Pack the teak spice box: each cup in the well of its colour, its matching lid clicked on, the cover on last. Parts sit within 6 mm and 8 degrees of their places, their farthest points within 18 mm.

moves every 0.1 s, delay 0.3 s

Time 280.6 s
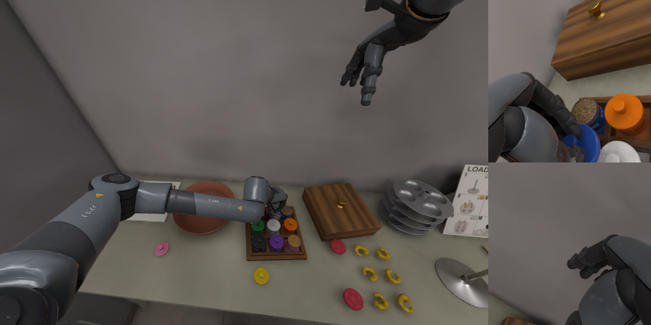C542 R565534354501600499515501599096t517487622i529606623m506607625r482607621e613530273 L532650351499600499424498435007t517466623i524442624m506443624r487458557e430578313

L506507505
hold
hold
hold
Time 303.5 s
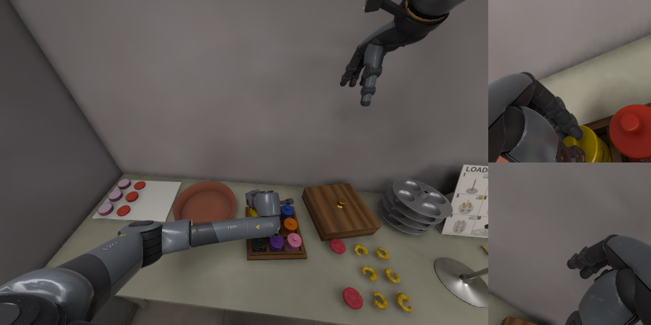C542 R565534354501600500515500599096t517487622i529606623m506607625r482607621e613530274 L513661359500600500533500405007t517467623i524444625m506443625r486457557e439603299

L499496499
L499495499
hold
hold
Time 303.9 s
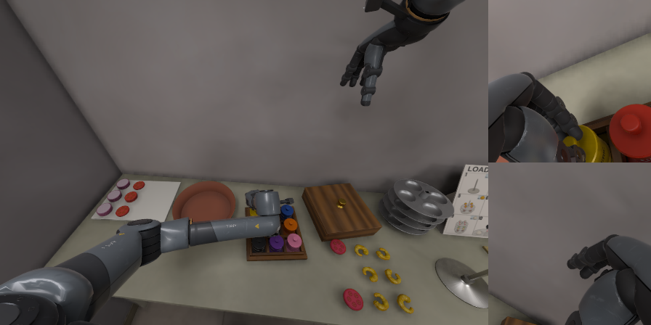C542 R565534354500600499515501599096t517487622i529606623m506607625r482607621e613530272 L512661357499600498533499406007t517466623i524444624m506443625r486457557e438602297

hold
hold
hold
hold
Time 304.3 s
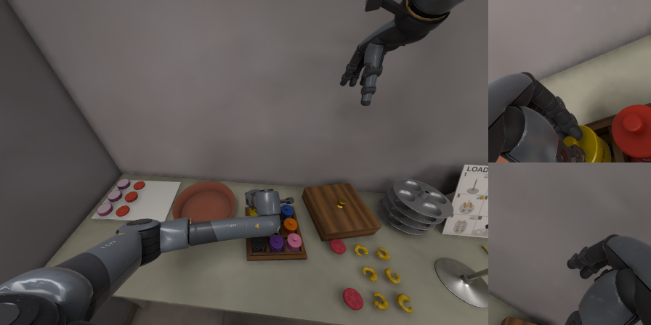C542 R565534354501600499515500599096t517487622i529606623m506607625r482607621e613530273 L512660357499600499533499406007t517466623i524444624m506443625r486457557e438602298

hold
L501502500t502483494i499508497m500509496
L502504501t500496499i500502499m500502499
Lt500501500i500499500m500499500
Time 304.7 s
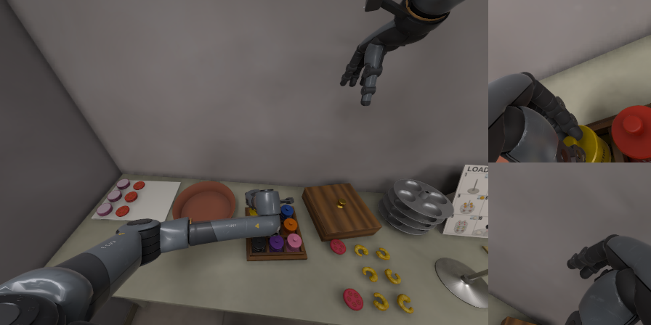C542 R565534354501600499515501599096t517487622i529606623m506607625r482607621e613530273 L512660357499600499533499406007t517466623i524444624m506443625r486457557e438602298

Lt500501500i500498500m500498500
L500499499t500501500i500498500m500498500
Lt500502500i500498500m500497500
L500498500t500506500i501492500m500492500r500501502
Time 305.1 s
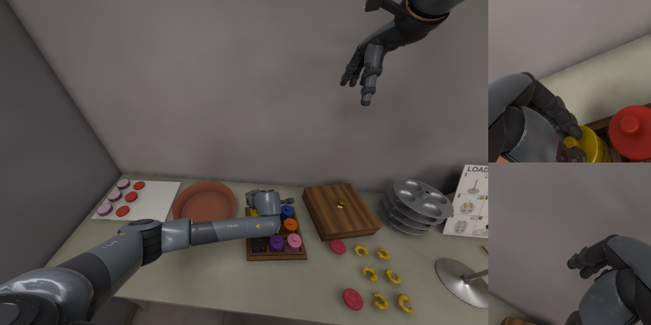C542 R565534354501600499515501599096t517487622i529606623m506607625r482607621e613530273 L513661357499600499533499406010t517469624i524443624m506442625r486457557e439602298

Lt500508500i501487500m500488500r500502506
L500498500t500505500i501490500m500492500r500503507
Li500496500m500497500r500501506
Lr500500504
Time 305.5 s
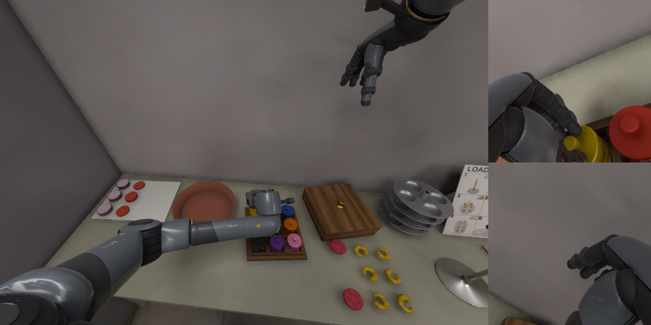C542 R565534354501600499515501599096t517487622i529606623m506607625r482607621e613530273 L513660357499600499533499406020t517472624i525437624m506436625r487458558e439602298

Lm500501500r500500503
hold
Rr500499500
Rr502480501
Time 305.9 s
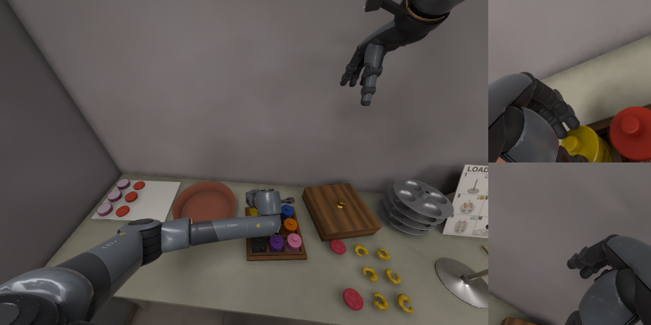C542 R565534354501600499515501599096t517487622i529606623m506607625r482607621e613530273 L513660357499600499533499406029t517476624i526431624m506430625r487459566e439602298

Rr504449488
Rr505438458
Rr503458448
Rr501485461
hold
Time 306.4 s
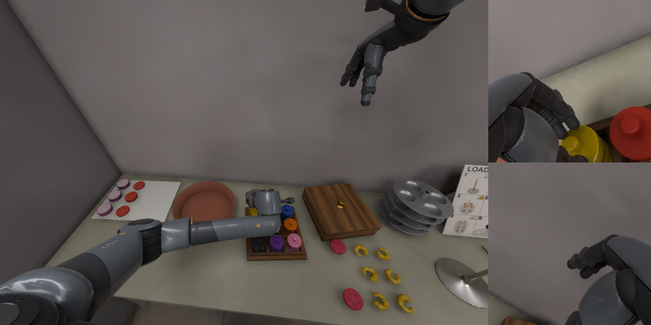C542 R565534354501600499515501599096t517487622i529606623m506607625r485568616e613530273 L513660357499600499533499406029t517476624i526431624m506431625r487460567e439602298

Rr500500495
R501499500t500503501i500498501m500497500 L500499500
R503494500t500508502i499492501m500492500 L499491500
R509490501t500512502i499489501m500488500r500500499 L498482500
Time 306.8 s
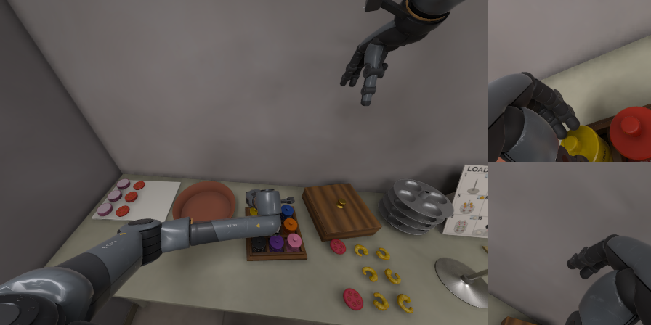C542 R565534354501600499515501599096t517487622i529606623m506607625r487540569e613530273 L513660357499600499533499406029t517476624i526431624m506431625r487460567e439602298

R522493503500501500500t500510501i499489500m500488500 L494473498
R534498505t500511500i499489500m500488500 L488467496500499500500e485493504
R537504505t500509500i499488500m500488500 L480467494
R534510505500501500500t500510500i499488500m500488500 L473471492
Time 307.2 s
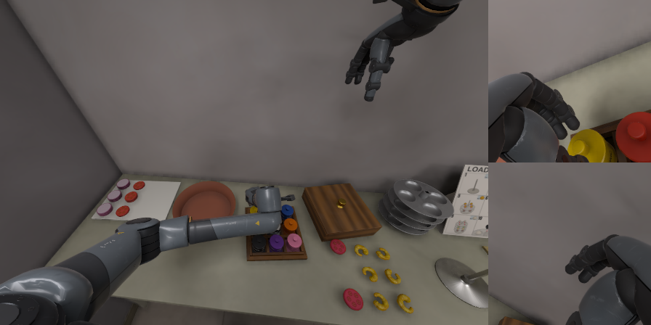C542 R568532355501600499515501599083t517497624i528596625m506597625r487540567e613529272 L512655357499600499533499406029t517476624i526431624m506431625r487460567e438601298

R530519505t500511500i500495500m500494500 L464478489500499500500
R527528505i500495500m500495500 L459483488
R524536504t500501500 L454488487500499500500e459493484
R521541503501501500500t500510499i499491499m500492499r500500498 L452492486e456490480
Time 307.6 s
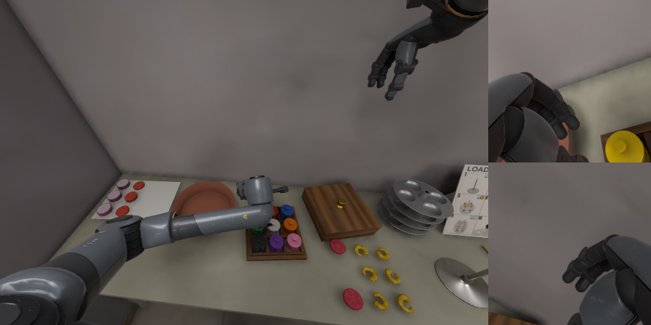C542 R583535357500600499516501599057t517508624i527582625m506582625r487540567e616531268 L503641354500600499534499406029t517476624i526431624m506431625r487460567e428599298

R519546503t500502500i500499500m500498500r500500501 L451496485500498501500e456489475
R516550503500501500500t500511498i500495499m500494499r500500499 L450498485e458487472
R513551502t500497500i500503500m500502500r500500501 L453499486e460484472
R511552502 L458500487499499500500e465482473
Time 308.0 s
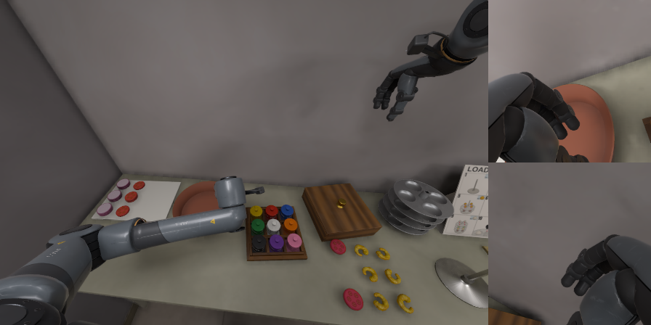C542 R594551359500600500517500599042t517517624i526575624m506576624r487540566e621536260 L483636348500600499535500406029t517476624i526431624m506431625r487460567e411597291

R509553502 L467500490e474484478
R508553501 L478501493500499500500e483487485
R507553501 L489501497e492493492
R506553501
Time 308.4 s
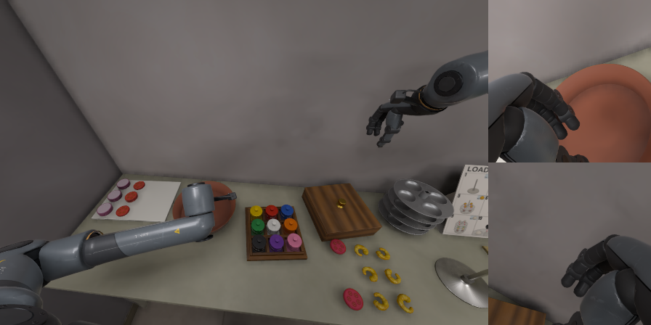C542 R599573360500600499517501598044t517517624i526577624m506577624r487540567e624542254 L464636343500600499537499407029t517476624i526431624m506431625r487460567e394590279

R505554501 L500500500
R504554501
R503552501
R501552500
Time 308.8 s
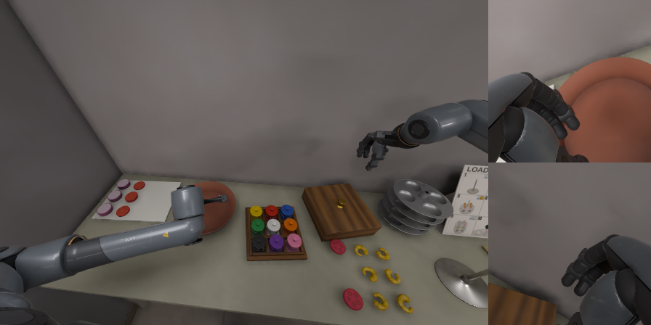C542 R602597360500600499517501598046t517516624i526578624m506578624r487540567e625548252 L459636341500600499537500407029t517476624i526431624m506431625r487460567e389586275

R502553500
R501553500
R501550500
R501544500
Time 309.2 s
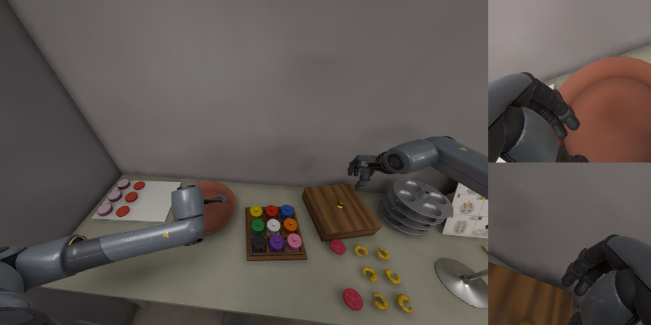C542 R603620360500600499517501599046t517516624i526578624m506578624r487540567e625556252 L459636341500600499537499407029t517476624i526431624m506431625r487460567e389586275

R500535500
R500524500
R500512500
hold
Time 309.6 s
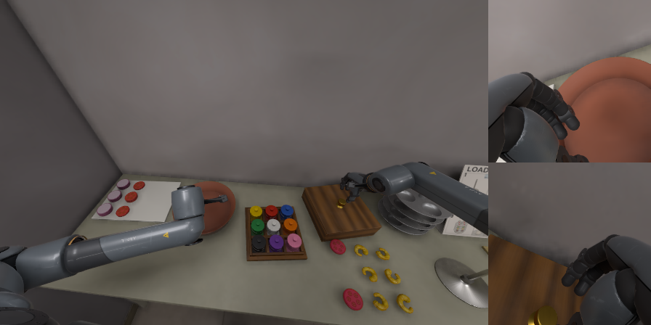C542 R604641360500600499517501599046t517516624i526578624m506578624r487540567e622565254 L459636341500600499537499407029t517476624i526431624m506431625r487460567e389586274

hold
hold
hold
hold
R501499500
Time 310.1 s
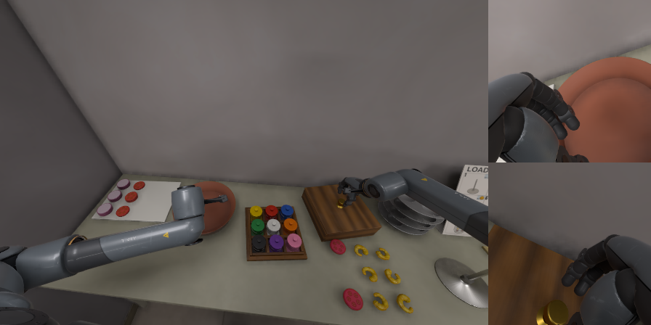C542 R604646360500600500517500599046t517516624i526578624m506578624r487540567e621568255 L459636341500600499537499407029t517476624i526431624m506431625r487460567e389586275

hold
R500499500
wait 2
R500510499
R500519499t500503500i500498500m500498500
R500522499t500504499i500499500m500499500
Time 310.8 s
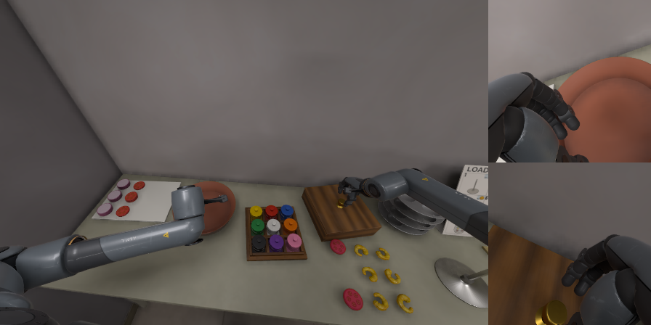C542 R604645360500600500517500599046t517516624i526578624m506578624r487540567e622568255 L459636341500600499537499407029t517476624i526431624m506431625r487460567e389587275

R500519500t500509499i500497500m500497500r500500498
R500514499t500504500i500496500m500496500r500500501
R500508500t500503500i500496500r500500501
R500504500t500502500i500496500m500496500r500500501
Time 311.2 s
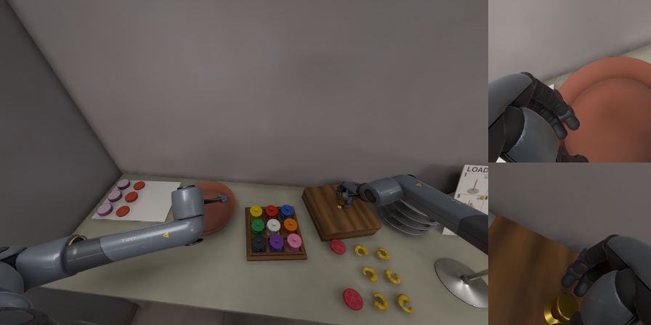C542 R604653360500600499517500599041t517519623i526577624m506577624r487540567e620571256 L459636341500600499537499407029t517476624i526431624m506431625r487460567e389587274

Rt500503500i500496500m500496500
Ri500496500m500496500
R500499500t500502500i500496500m500496500
Rt500503500i500496500m500496500
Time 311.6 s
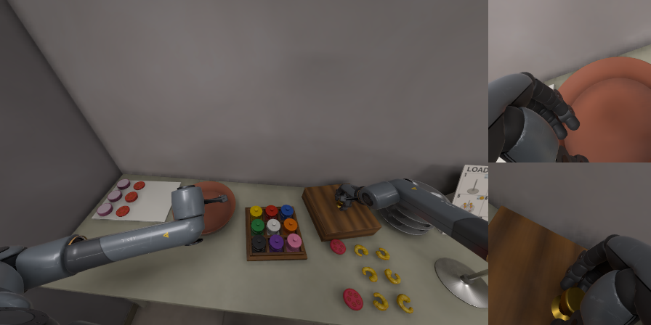C542 R604656360500600500517500599032t517523623i526572624m506572624r487540567e619573257 L459636341500600499537499407029t517476624i526431624m506431625r487460567e389586275

Ri500496500m500496500
Rt500503500i500496500m500496500
Rt500503500i500496500m500496500
Rt500503500i500501500m500496500
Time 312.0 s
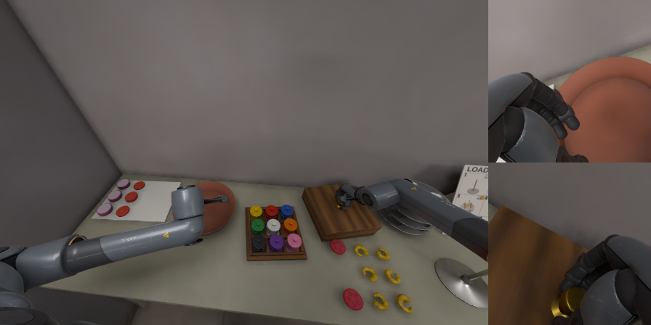C542 R604656360500600500517500599024t517526623i525567624m506567624r487540567e619573257 L459636341500600499537499407029t517476624i526431624m506431625r487460567e389586274

Rt500503500m500501500
Rt500501500
Rt500504499i500496499m500497499r500500499
Rt501510497i499492499m500493498r500500497
Rt501515495i499490498m500491497
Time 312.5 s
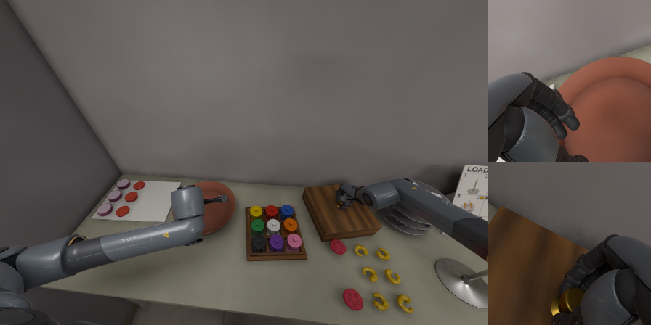C542 R604656360500600500517500599019t517529623i525566624m506563625r487540567e619573257 L459636341500600499537499407029t517476624i526431624m506431625r487460567e389586274

Rt501512497i499494499m500493498r500500497
Rt501509498i500496499r500500497
Rr500500497
R500498500m500495498r500500497
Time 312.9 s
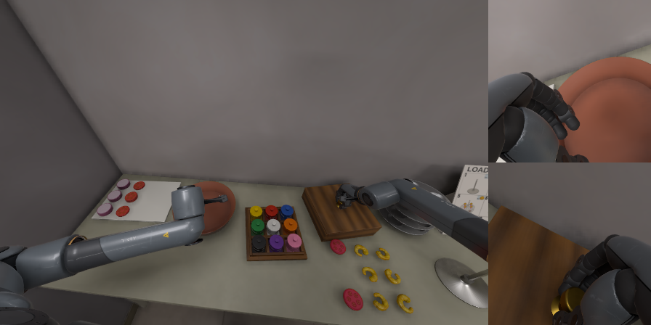C542 R604656360500600500517500599015t517531623i525563624m506563624r487540565e619573257 L459636341500600499537499407029t517476624i526431624m506431625r487460567e389586274

R500496500r500500497
R500491500
R498485500t501511497i500494499m500494498r500501497
R493476500t501513496i500493498m500493497
